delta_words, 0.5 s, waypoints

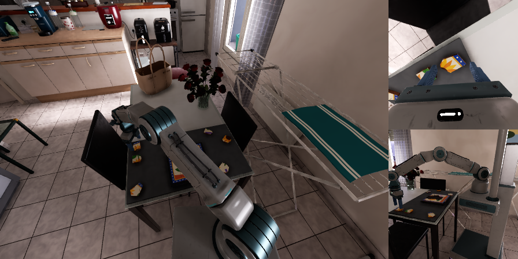R -348 690 526, 0 100 0, 16 1 99, 81. Base. Camera 1491, 0 74 68, 100 0 0

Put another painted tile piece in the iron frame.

R down 23 near 1 tipaway 0 B500500500
